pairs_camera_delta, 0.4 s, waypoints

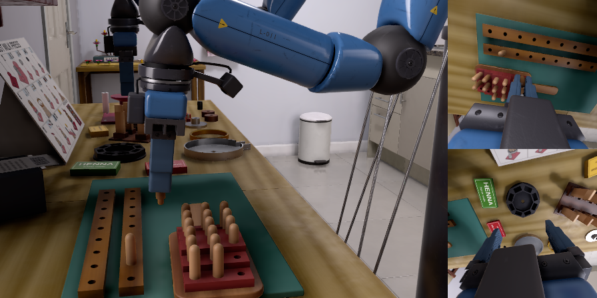R -220 -142 1109, 0 97 26, -18 -25 95, 94. L -85 42 646, -9 97 25, -16 -26 95, 11. Base. Camera 316, 0 -97 -26

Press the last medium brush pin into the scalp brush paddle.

R: position x=+0 y=+0 z=+0 | L: position x=+92 y=+17 z=-68 rotation rx=-0.2 ry=+0.0 rz=-0.2 grip=-11 | base forward=+0 left=+0 turn_left=+0.0
